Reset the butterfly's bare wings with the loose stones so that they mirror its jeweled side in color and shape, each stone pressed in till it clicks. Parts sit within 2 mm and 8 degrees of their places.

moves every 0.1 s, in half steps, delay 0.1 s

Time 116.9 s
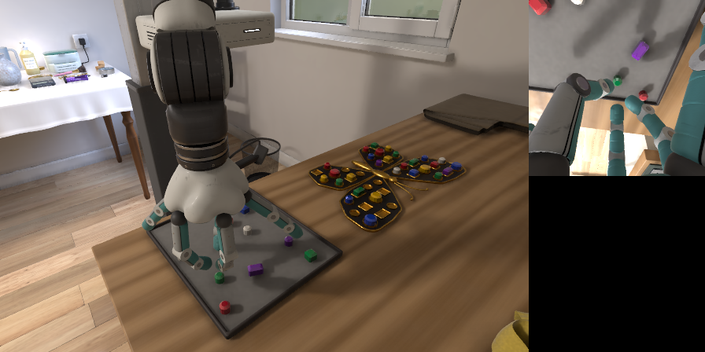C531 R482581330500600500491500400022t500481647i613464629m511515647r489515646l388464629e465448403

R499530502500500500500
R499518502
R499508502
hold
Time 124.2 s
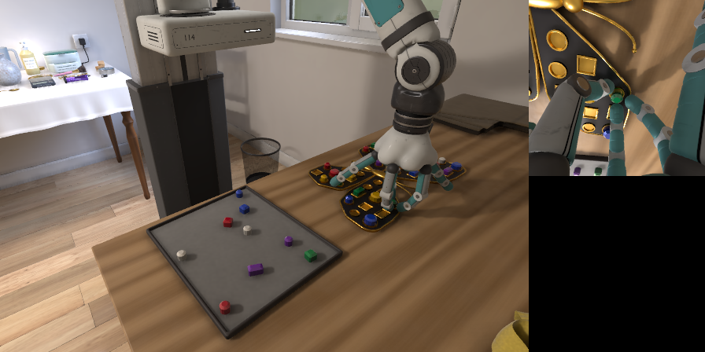C531 R561588375500600500491500400022t500481647i611464631m511515647r489515647l388463630e508454425

R497478501t500506499m496495499r504495499
R497486501t500506500
Rt500505500m497496500r503496500l499500499
R497500501t500504500m497496500r503496500
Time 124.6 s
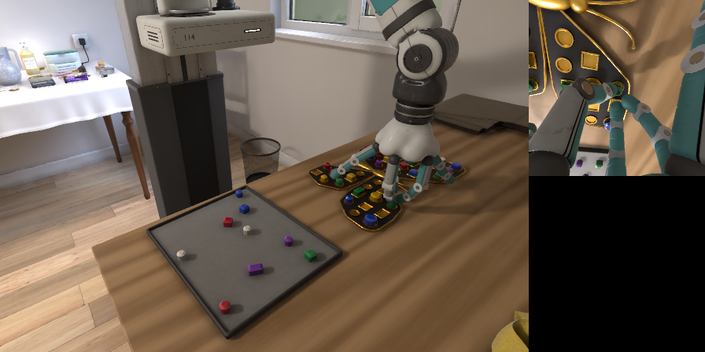C531 R561584375500600500491500400010t500487647i610464632m508511646r492511646l388464630e507451426

Rt500505500m497496500r503496500
R498500499t500505500m496495500r503496500
R498500499t500505500m495494502r505495502
R497502501t500502499r505495501
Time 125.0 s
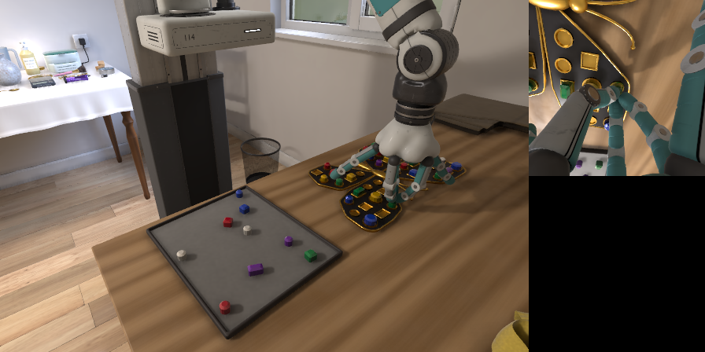C531 R561585375500600500491500400002t500493647i610465632m507507648r493507648l388464629e507451425

R497506501t500508495i501499499m493492493r507492494l502500502
R497510501t500518488i499500501m486483486r513484486l505501504
R497516501t500514492i495501504m489488490r511489489l506502505
R497520503t500506498i492503506m493494496r507495495l506502505
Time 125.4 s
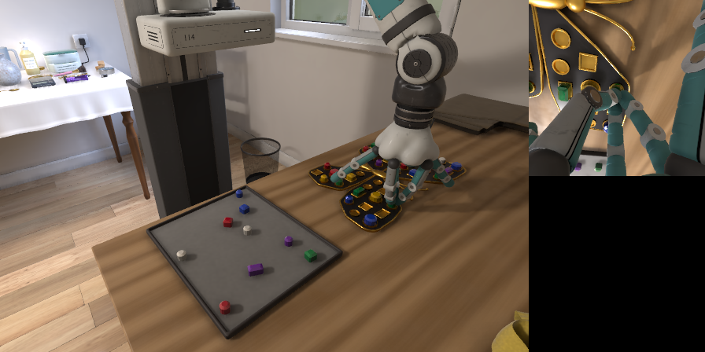C531 R561586375500600500491500400000t500496645i610464632m506505649r494505649l390464632e507452425

R496526500t500504498i494502505r506495496l506502505
R496528500i497501502l505502504
hold
Ri502499498l500501500
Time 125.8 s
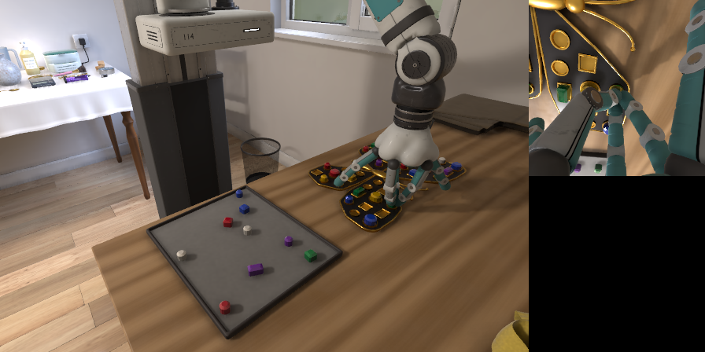C531 R561587375500600500491500400000t500496645i603467637m506505650r494506649l397467637e508453425

R495528502i502499498l498499499
hold
R495514502t500502499m497497498r503497498l500500499
R495490502t500499500i499501501m500499500r500499500l502501501
R486470496500498500500m501501499r500501500
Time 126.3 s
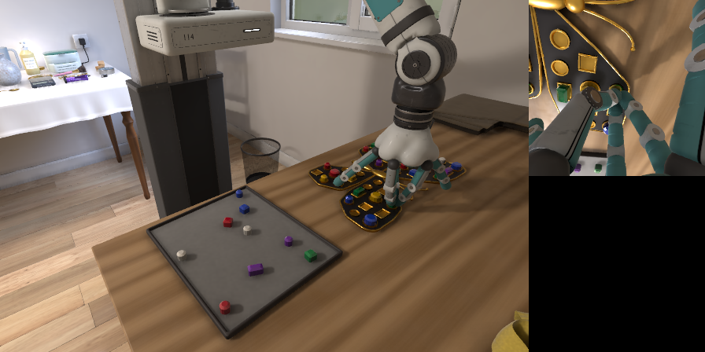C531 R561587375500600500491500400000t500496646i605466636m506505650r493506649l395466636e508453425

R470454484500494500500t500499500i500500501m501502498r499501499l499500500
R445450471500492500500t500495500i504498497m501504497r499503498l495498496
R427454457500490500500t500491501i506498495m503506497r497507499l493498495
R414466447500488500500t500488501i506498495m504508498r496508499l494498494
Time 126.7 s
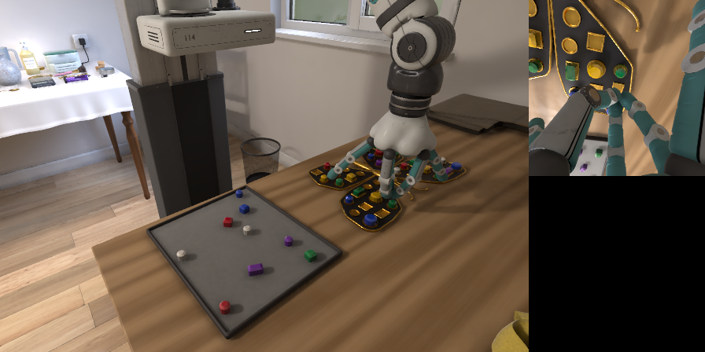C531 R555579372500600500495500400002t500494646i605466636m507507648r492507648l395466636e503446425

R410480442500486500500t500490500i505498495m504507499r496507499l495498496
R407492443500488500500t500494500l497499497
R405496443500488500500
R405498443499488502500
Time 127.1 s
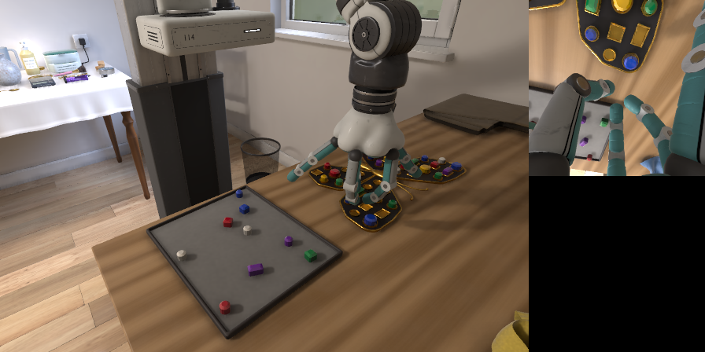C531 R537574360501600500504500400021t500481646i610464631m511514646r489515646l388464630e492441419

R406498441499488502500i502500498
R408500442500488500500
R407500443500488500500i505499496
R411498445499488502500
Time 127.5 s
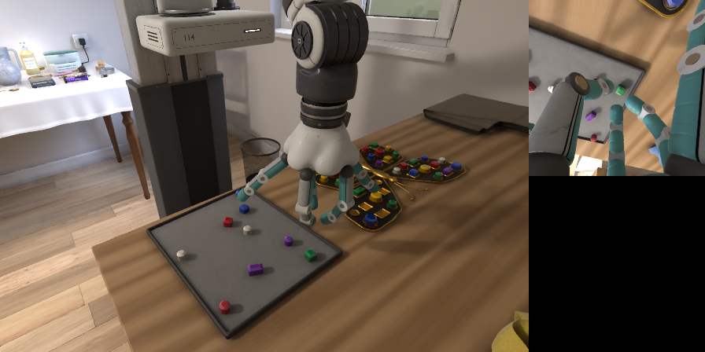C531 R516574347500600500514500401023t500481646i607465634m512515646r488515646l388464630e482442413

R417498450499488502500
R433498459500488500500
R450498469498490499500
R469498482i502499498
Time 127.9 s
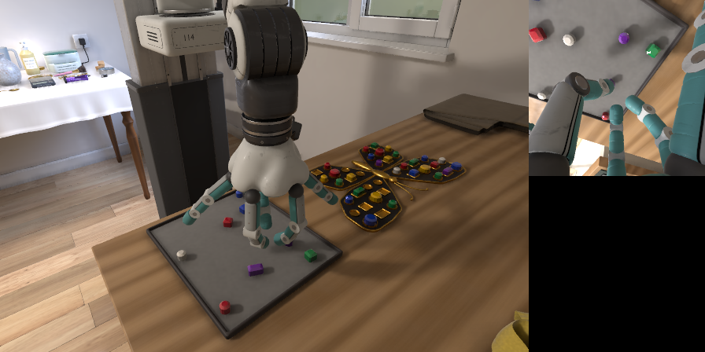C531 R499574336500600501523500403023t500481646i611464631m512515646r488516646l388464629e473444408

R485498494499498502500
hold
hold
hold
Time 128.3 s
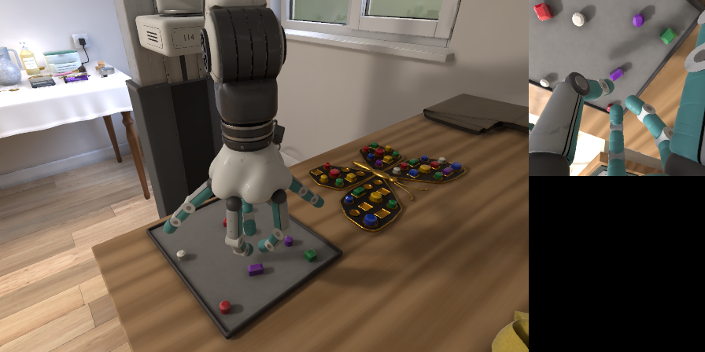C531 R495574333500600500525500403023t500481646i613463629m512515646r488516646l388464629e471444407

hold
R501498503
hold
hold
hold
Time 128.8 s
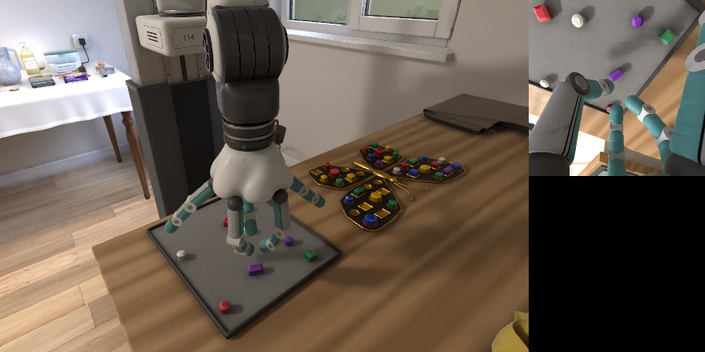C531 R495574333500600500525500403023t500481646i613463629m512515646r488516646l388464629e471444407

R498530504500502500500
R498558504
R498562504500502500500
R500548500
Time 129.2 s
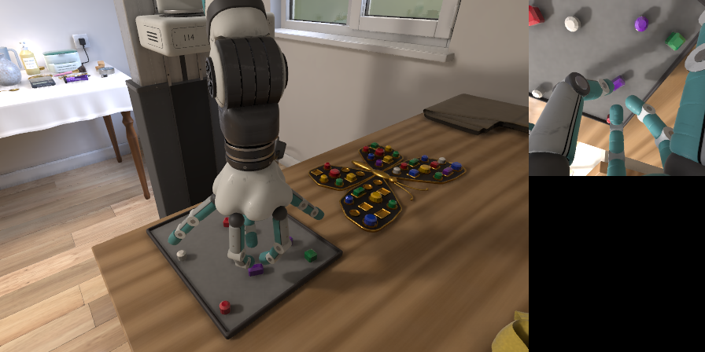C531 R495583334500600500524500403023t500481646i613463629m512515646r488516646l388464629e472449405

R499532502
R499520502
hold
hold
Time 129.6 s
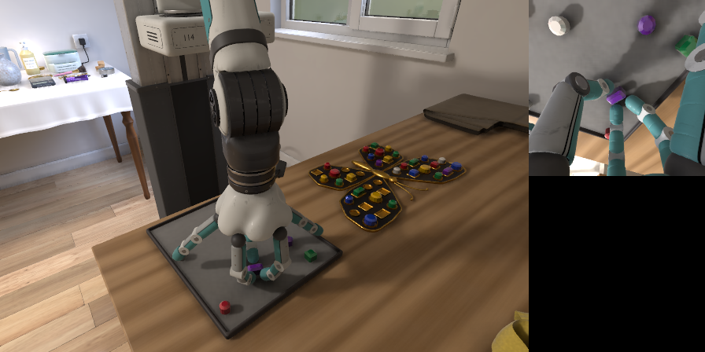C531 R495589334500600500524500403023t500481646i613463629m512515646r488516646l388464629e473454402

Rt500501500m499499500r501499500
Rt500504500m497497500r503497500
hold
Rt500504500m497496500r503496500
Rt500504500m497496500r503496500
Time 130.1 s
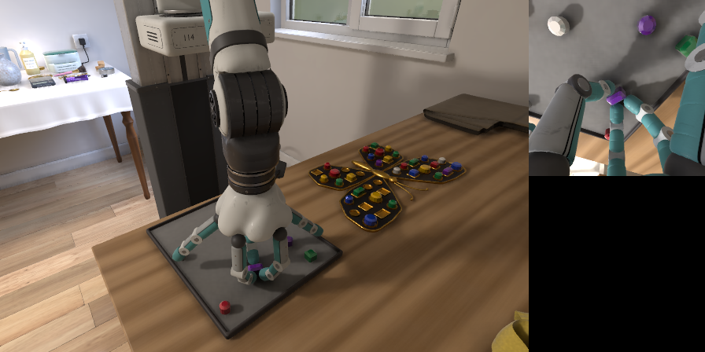C531 R495589334500600500524500403017t500484646i613463629m510513647r490514647l388464629e473454402

Rt500504500m497496500r503496500
Rt500501499m499499499r501499499
Rt500501499i498501501l502500502
Ri498501502m500499498r500499498l503501503
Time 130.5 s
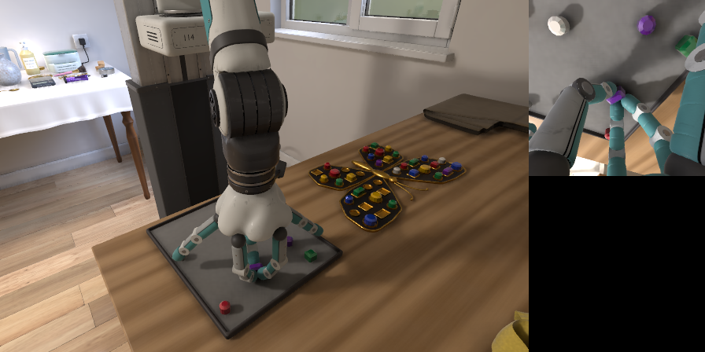C531 R495589334500600500524500403013t500485647i613463629m508511647r492512648l388464629e473454402

Rt500502499i498501502m500499499r500499499l504501503
Ri497501503l503501503
hold
hold
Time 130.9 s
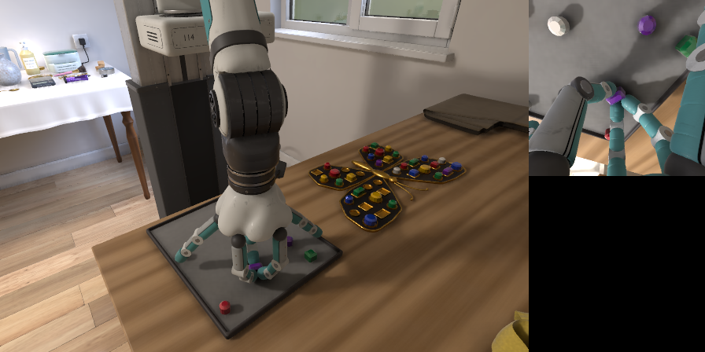C531 R495589334500600500524500403013t500485647i611464631m508512646r492512646l391465633e473454402

R499492502l500500499
R499484502
R497476501
R503474503
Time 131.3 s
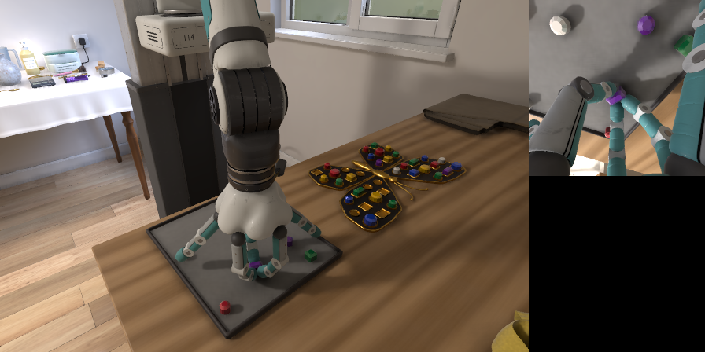C531 R495588334500600500524500403013t500485647i609465633m508512646r492512646l393465634e473453403

R522470514500496500500
R546470529500490500500
R571472542500486500500
R586478553500482500500
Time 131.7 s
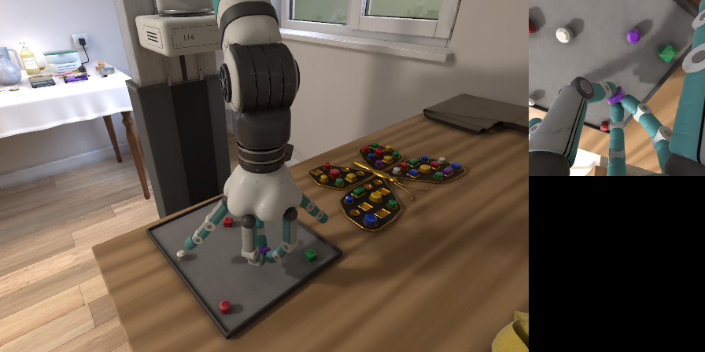C531 R500582337500600500527500404013t500485647i609465633m508512646r492512646l395466636e475448406

R595484557500482500500
R596492560501482498500
R597496558501482498500
R594500559500484500500
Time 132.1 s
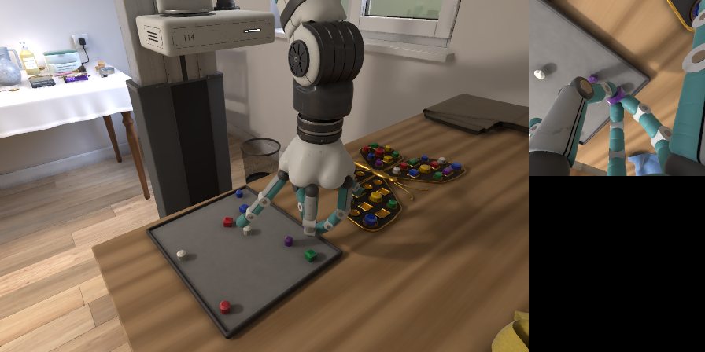C531 R520579349500600500540500408013t500485647i609465633m508512646r492512646l395466636e485445412

R594502559500484500500
R595504557501482498500
R587512551501482498500
R575518544501484498500
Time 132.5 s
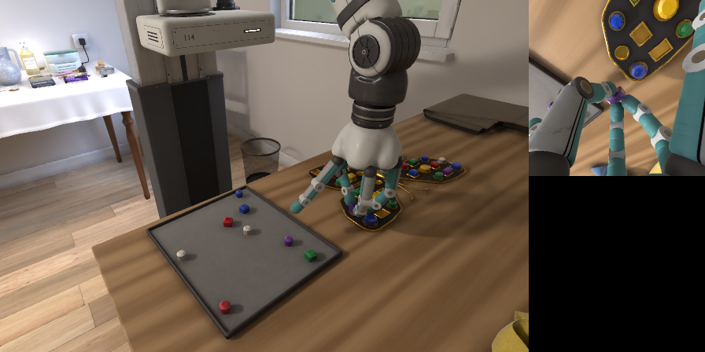C531 R541580361500600500551500414013t500485647i609465633m508512646r492512646l395466636e496446419

R554522535501486498500
R536518522500488500500
R517510512
R503502503501498498500
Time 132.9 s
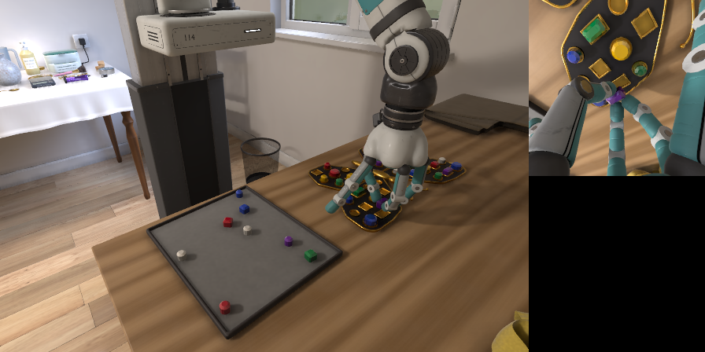C531 R554584369499600500560500420013t500485647i609465633m508512646r492512646l395466636e504451422

hold
hold
hold
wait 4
R496506498
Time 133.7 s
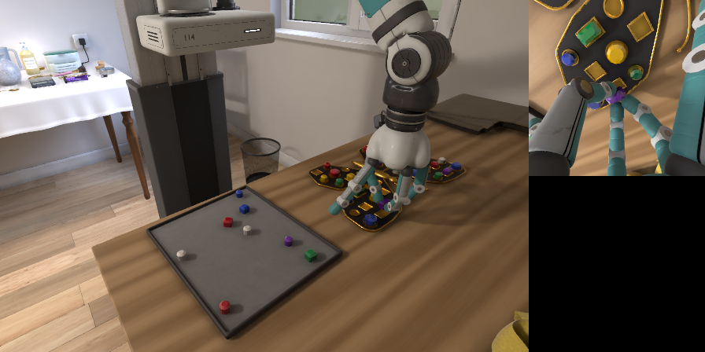C531 R555585369500600500561500421013t500485647i609465633m508512646r492512646l395466636e504451422

R496514498
R496516500
R497510501
R498506499
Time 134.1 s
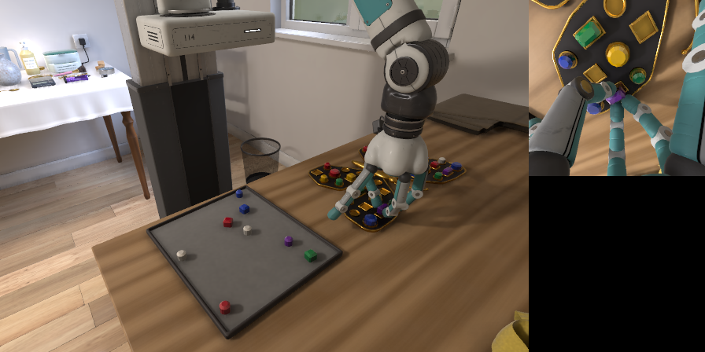C531 R555588369500600500561500421013t500485647i609465633m508512646r492512646l395466636e504453421

R498504499
R497502501
hold
hold
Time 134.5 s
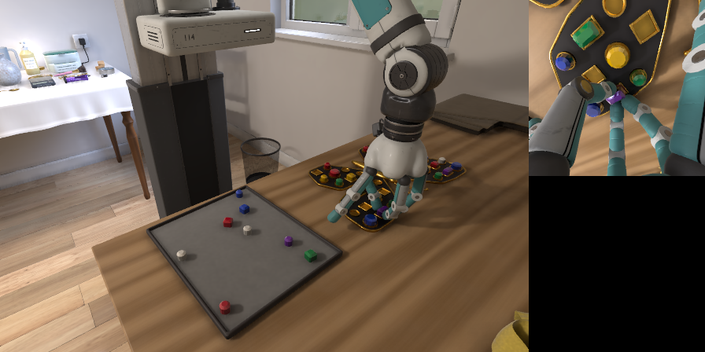C531 R555589369500600500561500421013t500485647i609465633m508512646r492512646l395466636e505454421

Rt500501499l498499498
Rt500499500m500499500r500499500l499500500
Rm500501500r500501500
Rt500499500m501501500r499501500
Rt500499500m501502500r499502500
